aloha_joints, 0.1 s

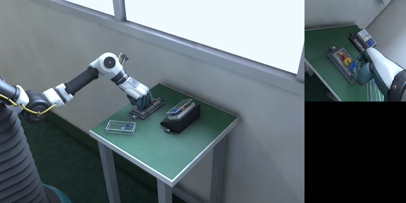R joints 32 -3 78 -36 -83 54, 581 -303 827, 4 -5 -100, 56 -83 6, 1, tips 18 35 106, 19 56 108, 7 45 62, -10 43 56, -22 42 51. Torso joints 313. Base. Camera 27 -1250 1649, 43 68 -59, 82 -57 -5
[0.564, -0.046, 1.357, -0.622, -1.443, 0.939, 0.01, 0.018, 0.035, 0.106, 0.019, 0.056, 0.108, 0.007, 0.045, 0.062, -0.010, 0.043, 0.056, -0.022, 0.042, 0.051, 0.313, 0.000, 0.000, 0.000]

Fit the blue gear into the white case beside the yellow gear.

[0.567, -0.046, 1.357, -0.623, -1.445, 0.938, 0.00, 0.018, 0.034, 0.106, 0.019, 0.055, 0.108, 0.007, 0.044, 0.063, -0.010, 0.043, 0.056, -0.021, 0.042, 0.051, 0.313, 0.000, 0.000, 0.000]
